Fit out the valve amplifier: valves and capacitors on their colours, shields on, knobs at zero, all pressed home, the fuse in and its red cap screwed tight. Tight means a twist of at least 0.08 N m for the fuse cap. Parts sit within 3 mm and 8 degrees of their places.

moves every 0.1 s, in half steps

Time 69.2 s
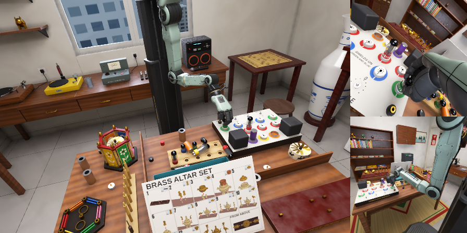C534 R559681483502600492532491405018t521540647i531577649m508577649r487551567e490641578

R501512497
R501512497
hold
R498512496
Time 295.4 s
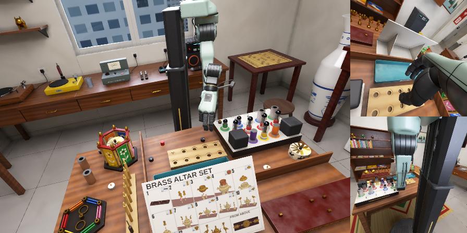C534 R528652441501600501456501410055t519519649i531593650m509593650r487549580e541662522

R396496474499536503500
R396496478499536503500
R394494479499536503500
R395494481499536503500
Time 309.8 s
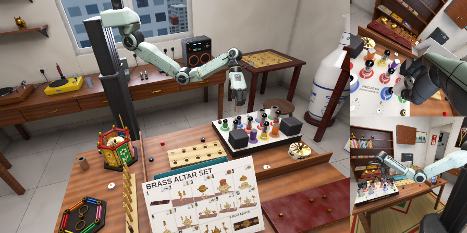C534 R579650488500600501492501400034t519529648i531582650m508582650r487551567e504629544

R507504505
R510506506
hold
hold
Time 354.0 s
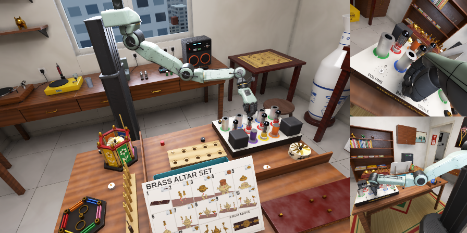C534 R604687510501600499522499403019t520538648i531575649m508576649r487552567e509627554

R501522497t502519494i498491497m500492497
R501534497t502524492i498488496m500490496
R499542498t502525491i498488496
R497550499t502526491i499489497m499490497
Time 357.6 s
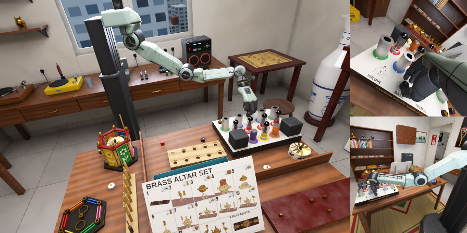C534 R604684510501600499522499403021t520536649i531575650m508576650r487548580e509627555

Rt500505500i500495500m500495500
Rt500505500i499495500m500495500
Rt500505500i499495500m500495500
Rt500505500m500495500
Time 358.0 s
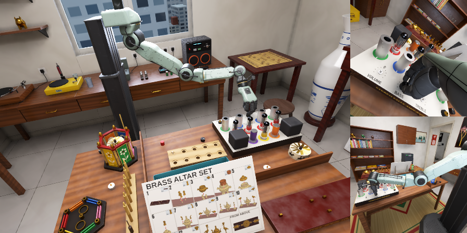C534 R604684510501600499522499403009t520542649i530569650m508570650r487548580e509627555

Rt500504499i500498499m500498499
Rt501514495i499493498m500493497r500501497
Rt500502500i500499500m500499500r500501500
Rt500508498i500497499m500496499r500500499
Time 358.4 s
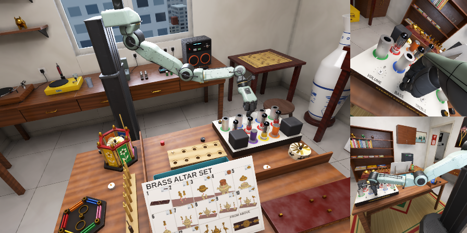C534 R604684510501600499522499403000t520549647i530565649m508565649r487549578e509627555

R499508498t501512496i499494498m499494498r500500497
R497516499501500502500t499496501i501502501m500502501r500499501
R499522498
R499530498r500500503
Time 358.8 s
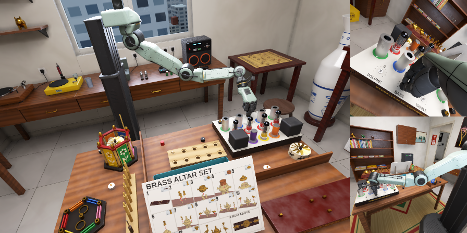C534 R603685510501600499522499403000t519547648i530563649m508565649r487548579e509627554

R500542500t500497501i501505502
R500550500i501506502m500504502
R498556501i501507502
R496558502i502509503m501506503
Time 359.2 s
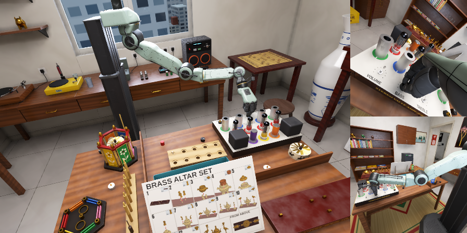C534 R604686509502600498522498403000t519545649i530562648m507563647r487549580e509626554

R496560502i502510504m501507504
R496550502t501500500i502511504m501508504
R497534504i502512504m501509505
R498518501i503513504m501509505
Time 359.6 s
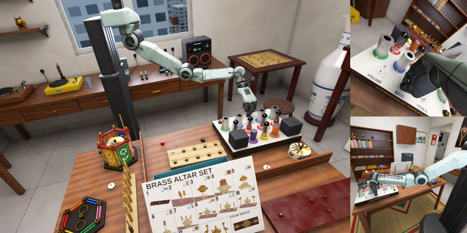C534 R604685510501600499522499403000t519546648i530564649m508565649r487549580e509627555

R498500501t501499501i503513504m501509505
R499494498
Ri501503501
R500500496i499494498m500501500
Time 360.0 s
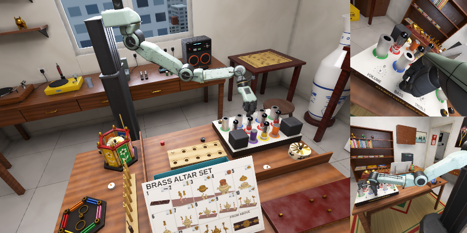C534 R603684510500600500522500403011t520545649i533575652m509573653r487549580e508628555

Ri498492498m500496498
Rt500500499i498493498m499494497
R504496498t499498499i499499499m499498497
R503482496t499494500i500505500m500503499
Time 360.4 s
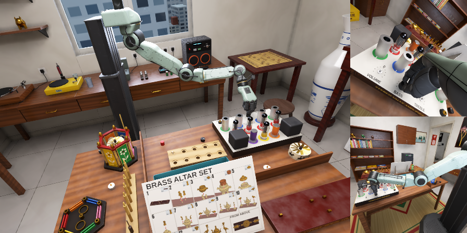C534 R603683510500600500522500403006t520544649i531568650m508569650r487549580e508628555

R501466497t500491500i500509500m500508500
R499454498t500489500i500511500m500510500
R502462499t500489500i500511500m500511500
R504484498t500490500i500510500m500510500
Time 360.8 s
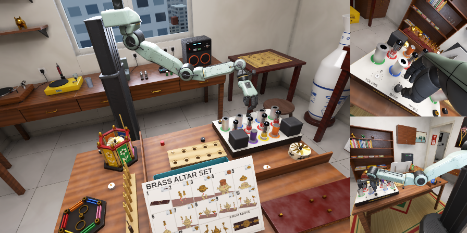C534 R603674510500600500522500403031t519532649i531581650m508581650r487549580e509627554

hold
R501506497
hold
R501504497
R502504495500498500500
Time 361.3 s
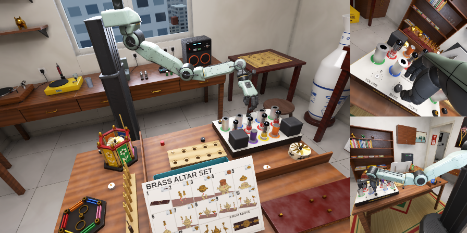C534 R603674510500600500522500403040t519527649i531586650m508586650r487549580e509627554

R503504494500496500500
R503506494502496499500
R502506495502496499500
R500504496500498500500
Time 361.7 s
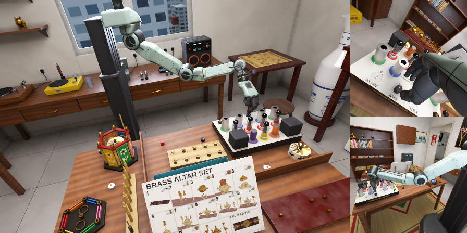C534 R603674509500600500525500403040t519527649i531586650m508586650r487549580e508627554

hold
hold
hold
R503512496t500501500i500499500
R503522496t500507499i500497499m500497499r500500499
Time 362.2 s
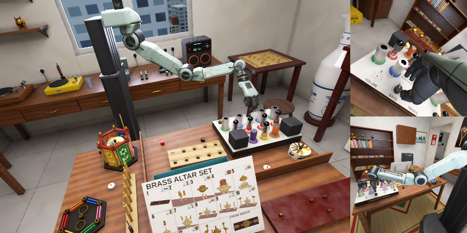C534 R603675509500600500525500403040t519527649i531586650m508586650r487549580e508627554

R503534496t500502500i500498500m500498500r500499500
R501544497t500504500i500498500m500498500r500499500
R502548499t501510498i499495499m500495499r500500498
R502546499t500501500i500499500m500499500r500501500
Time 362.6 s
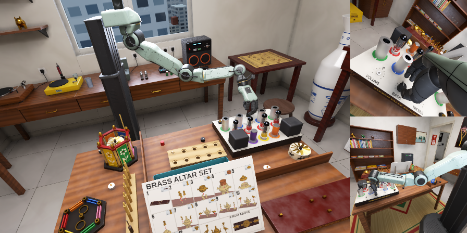C534 R603683509500600500525500403031t520533648i530582650m508583650r487548579e508628554

R502538499t500497500
R501530497
R501516497r500500501
hold
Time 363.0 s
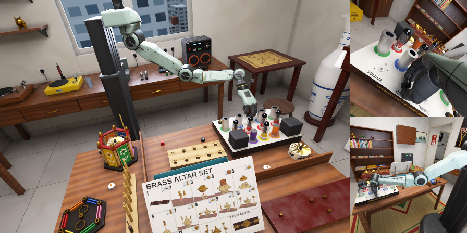C534 R603689509500600500525500403033t520530648i531582650m508582650r487549579e508628554

hold
Rt500502500i500497500m500497500
Rt500504500i500495500m500495500
hold
Rt500504500i500495500m500495500
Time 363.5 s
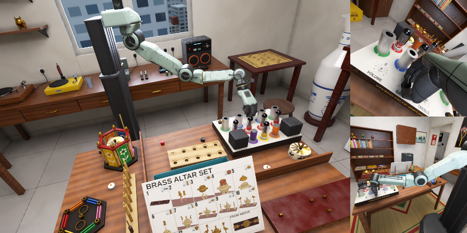C534 R603689509500600500525500403027t520533648i531578650m508578650r487549580e508628554

Ri500495500m500495500
Rt500498500i500495500m500495500
Ri500499500m500498500
Rt501509498i499496498m500497498r500500499
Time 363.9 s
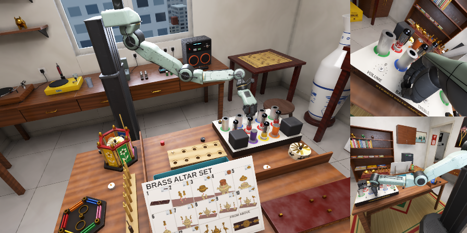C534 R603689509500600500525500403024t520532648i531575650m508574650r487549580e508628554

Rt501519495i499492497m499493496r500500496
R502504499t502526492i498488496m499489495
Rr500500496
Rt502523493r500500497
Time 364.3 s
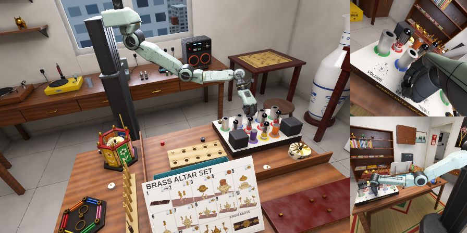C534 R603689509500600500525500403019t519536648i531574649m507573649r487549575e508628554

Rr500500497
Rr500500497
Rr500501497
R501504497500502500500
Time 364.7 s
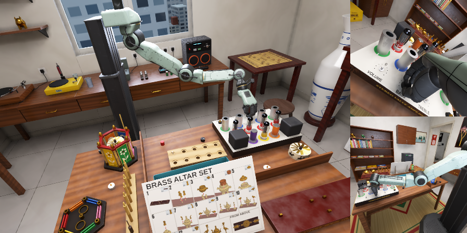C534 R603689509500600500525500403019t519536648i530574649m507573649r487549572e508628554

R501504497500504500500r500501497
R501504497500506500500
R501504497500508500500i498488496r500501497
R501504497500508500500
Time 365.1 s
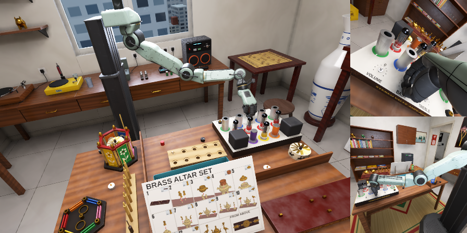C534 R603689509500600500520500402019t519536648i530574649m507573649r487550568e509627554

R501504497501506502500
R501504497501506502500
R501504497500508500500
R501504497500508500500
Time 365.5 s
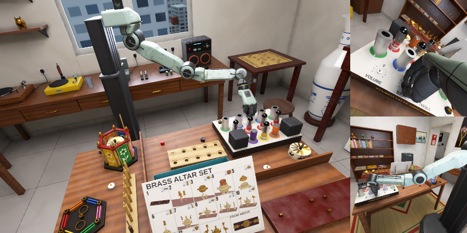C534 R604689509500600500515500401019t518536648i530573649m507574649r487551568e511624554

R501504497500508500500
R501504497500508500500
R501504497500506500500
R501504497500506500500
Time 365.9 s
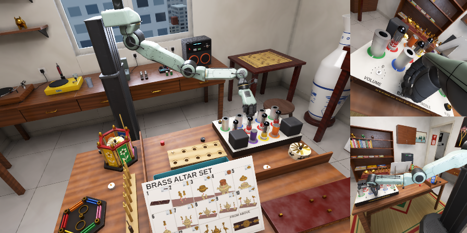C534 R604689509500600500510499401019t518536648i531573649m507573649r487551568e512621554

R501504497501508502500
hold
R501502497500502500500
Rt504523493r500501499
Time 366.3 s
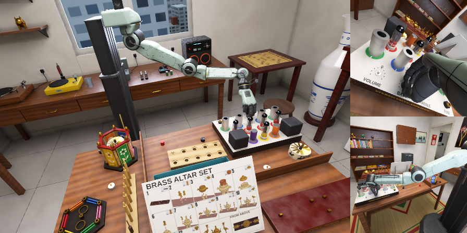C534 R603689509500600500507500400019t518536648i531573649m507573649r487551568e514619554

R501504497
hold
Rt502512497i499494498m500495498
Rt499500500i500499500m500500501r500499501
Ri500501500m500501500
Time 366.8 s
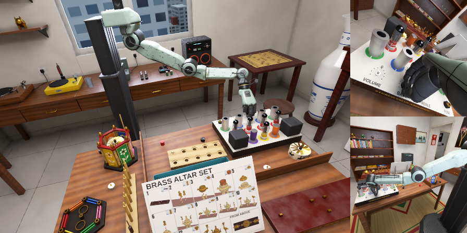C534 R603689509500600500507500400021t519534648i531574650m508574650r487551567e514619554

Rt500499500
Ri500501499m500501499
R504502498t500499500i500501500m500501500
R504494498t500496500i500505500m500506500
R502480499t500491499i500511500m500510500r500499505
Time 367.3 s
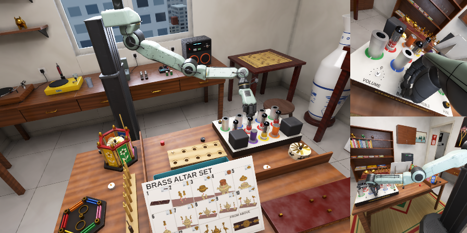C534 R603688509500600500507500400028t519531648i531578650m508578649r487551568e514619554

R498470501500496500500t500492500i500509500m500509500r500497507
R492466506500490500500t501496500r500497508
R483472511501484502500t501500501r500499507
R475490518501478502500
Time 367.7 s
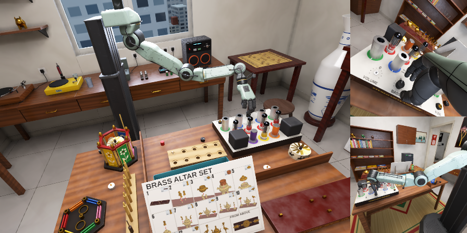C534 R601680511500600500516500401041t519526649i531585650m508585649r487548577e509627555

R468506521500472500500r500501503
R461512525500468500500
R459514529502464499500
R457516530503464501500
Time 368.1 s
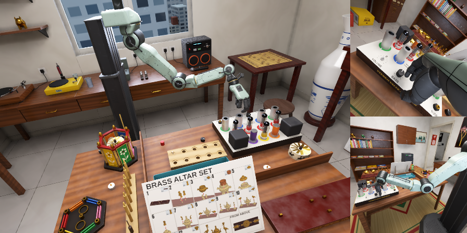C534 R592682517501600500541500409040t520526649i531586650m508585649r487549579e495643558

R456516528501464502500
R457516530500464500500
R457516530500464500500
R458516527501462502500
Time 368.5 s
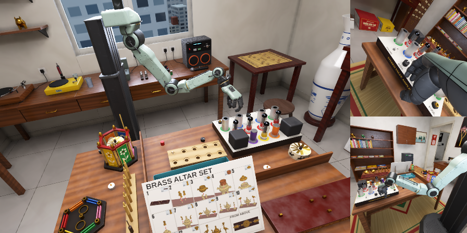C534 R582685525500600499565499424040t520526649i531586650m508585649r487549579e481655560

R458514527501462502500
R457514530503464501500m501500501
R457516530503464501500
R459516529500464500500
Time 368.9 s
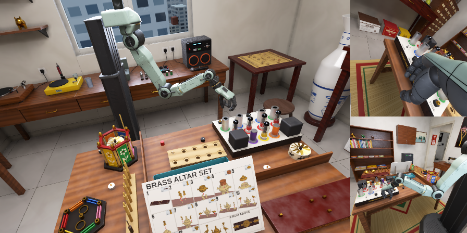C534 R572687531500600499584499446040t520526649i531586650m508585650r487549579e468662562

R459514529500464500500
R457514530503464501500
R457516530503464501500
R456516528501464502500
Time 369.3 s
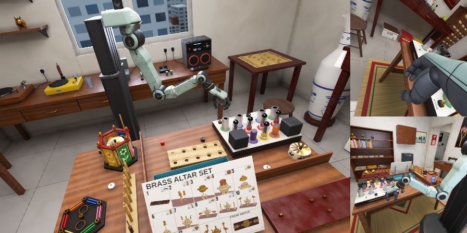C534 R562690539501600499596499472040t520526649i531586650m509585650r487549579e457666563

R457514530501464502500
R459514529503464501500
R458516527503462501500
R457516530501462502500
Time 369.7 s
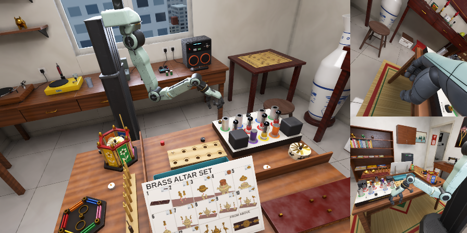C534 R552692546501600500600499500040t520526649i531586650m509585650r487549579e448669565

R457514530501464502500
R457514530501464502500
R459514529501464502500
R458514527501464502500
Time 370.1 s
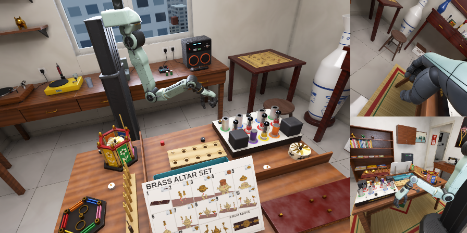C534 R542695553500600499596500528040t520526649i531586650m509585650r487549579e441670567

R458516527503464501500
R457514530503464501500
R457514530501462502500
R459514529501462502500
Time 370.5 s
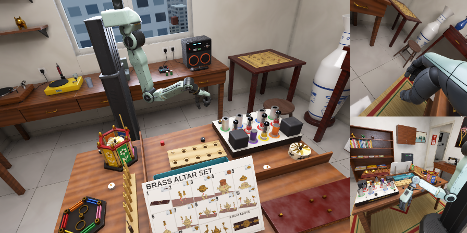C534 R532697560501600499584500555040t520526649i531586650m509585650r487549579e436671568

R459514529501464502500
R456516528501464502500
R456514528501464502500
R459512529501466502500
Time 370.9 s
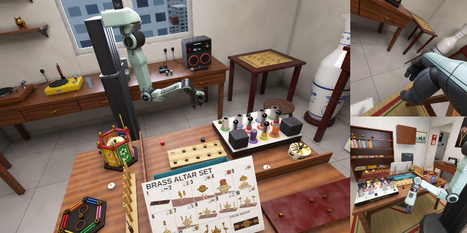C534 R522700567501600499565500576040t520526649i531586650m509585650r487549579e432671570

R462514527501466502500
R472512519501474502500
R481508512501484502500
R489504506501492502500
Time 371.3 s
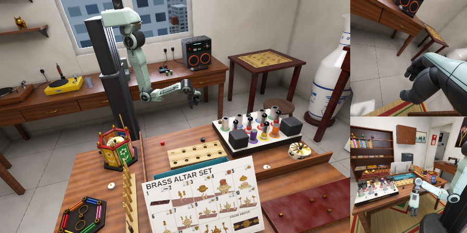C534 R517701571500600500551500586040t520526649i531586650m509585650r487549579e430671571

hold
hold
hold
R501500497
R501490497e495486503
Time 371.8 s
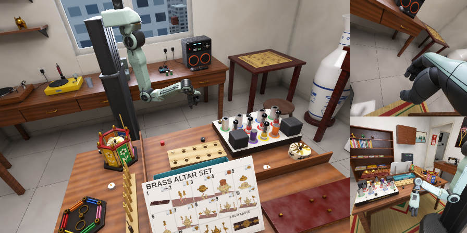C534 R516701571500600500551500586040t520526649i531586650m509585650r487549579e430671571

R501478497e495472503
R501468497e495462503
R501460497e495460503
R502452499e498460501
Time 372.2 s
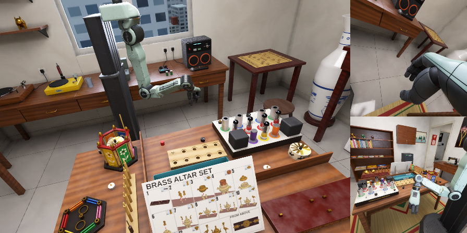C534 R516692571500600500551500586040t520526649i531586650m509585650r487549579e430663571

R502454499e498462501
R501460497e496462502
R501466497e493460504
R501466497e493460504
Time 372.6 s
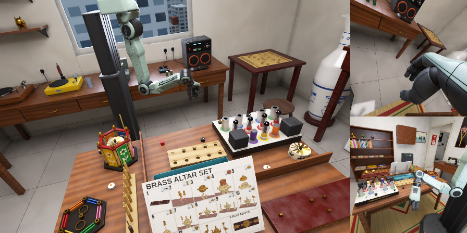C534 R516682571500600500551500586040t520526649i531586650m509585650r487549579e431655571

R501462497e495460503
R501460497e495460503
R501464497e493460504
R501466497e493460504
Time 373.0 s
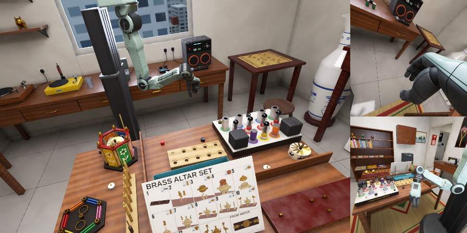C534 R516673571500600500551500586040t520526649i531586650m509585650r487549579e431646571

R501464497e493460504
R501462497e493460504
R501460497e493460504
R501460497e493460504
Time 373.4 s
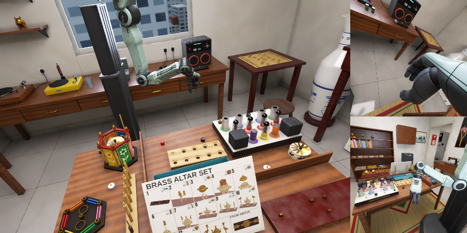C534 R516664571500600500551500586040t520526649i531586650m509585650r487549579e431636571

R501464497e493460504
R501466497e493460504
R501464497e493460504
R501468497e491460505
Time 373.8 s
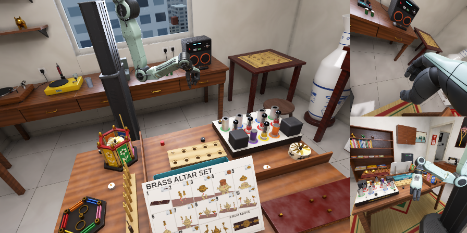C534 R516655571500600500551500586040t520526649i531586650m509585650r487549579e431627571

R501476497e489462506
R499488498e489476506
hold
hold
